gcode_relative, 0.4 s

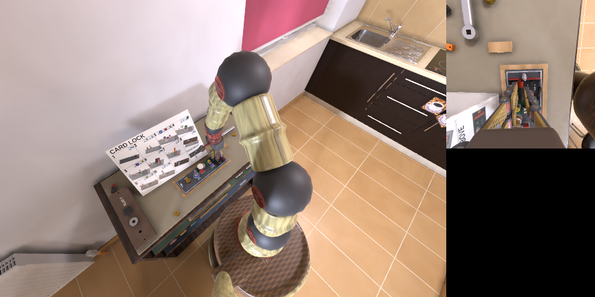R 483 -45 51, 0 0 -100, -97 -23 0, 13. Base. Camera 37 157 901, 47 -26 -84, -49 -87 0

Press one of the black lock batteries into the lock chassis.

G91 G1 X-0.2 Y-0.4 Z0.2 A0.0 B0.0 C0.0 S28.2
